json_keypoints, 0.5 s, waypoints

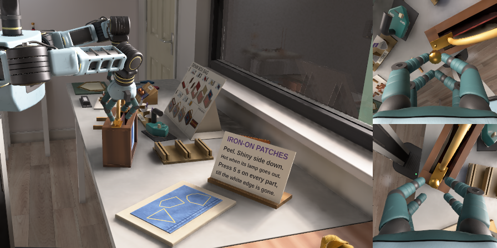R 417 -126 196, -19 40 -89, 88 47 2, 36, tips 19 -26 131, 19 26 131, -19 26 131, -19 -26 131. L 393 113 229, 0 0 -100, -44 -90 0, 17, tips 19 17 130, 19 -16 130, -19 -6 127, -19 6 127. Base. Camera 598 -1445 603, 3 95 -32, 100 -2 3
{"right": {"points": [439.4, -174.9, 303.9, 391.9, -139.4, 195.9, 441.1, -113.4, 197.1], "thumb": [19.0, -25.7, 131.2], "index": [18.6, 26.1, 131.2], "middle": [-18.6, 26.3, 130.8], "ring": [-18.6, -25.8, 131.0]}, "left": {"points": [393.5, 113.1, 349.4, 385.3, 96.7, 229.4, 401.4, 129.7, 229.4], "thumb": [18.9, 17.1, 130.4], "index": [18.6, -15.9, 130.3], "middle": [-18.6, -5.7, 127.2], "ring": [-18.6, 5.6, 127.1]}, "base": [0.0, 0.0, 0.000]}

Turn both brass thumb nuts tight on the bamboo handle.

{"right": {"points": [425.1, -123.8, 317.9, 409.3, -146.1, 197.8, 438.6, -98.5, 198.0], "thumb": [19.0, -25.8, 131.2], "index": [18.6, 26.6, 131.1], "middle": [-18.6, 26.4, 130.8], "ring": [-18.6, -26.5, 131.1]}, "left": {"points": [396.1, 113.3, 317.9, 389.7, 104.2, 197.9, 401.8, 122.5, 197.9], "thumb": [18.9, 5.1, 126.3], "index": [18.6, 4.0, 121.3], "middle": [-18.6, 4.1, 122.3], "ring": [-18.6, -3.4, 122.1]}}
